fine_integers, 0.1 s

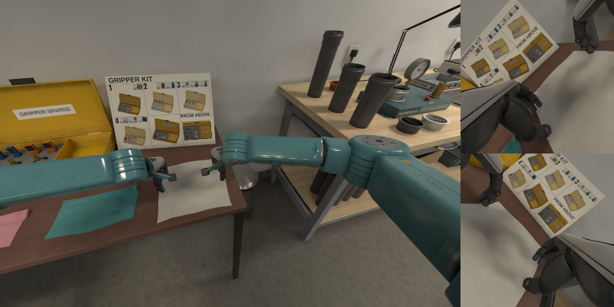R 597 -91 32, 4 1 -100, 99 11 4, 40, tips 15 19 124, 21 74 126, 4 75 125. L 596 103 34, 4 0 -100, -100 9 -4, 39, tips 15 -20 124, 21 -74 125, 4 -74 125. Base. Head -14 41. Camera 171 -21 498, 73 -19 -66, -25 -97 0
59693,-9060,3229,20722,23242,540,4002,1524,1927,12429,2112,7397,12552,390,7460,12538,59575,10314,3366,-21003,22985,-475,3948,1485,-1954,12397,2142,-7402,12505,369,-7403,12525,0,0,0,-2505,7204

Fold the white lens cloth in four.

59791,-8924,1789,20690,23264,544,4013,1536,1969,12431,2108,7378,12548,394,7379,12532,59537,10459,1779,-21009,22979,-486,3961,1501,-1975,12397,2138,-7361,12503,373,-7359,12520,-3,3,0,-2524,7204
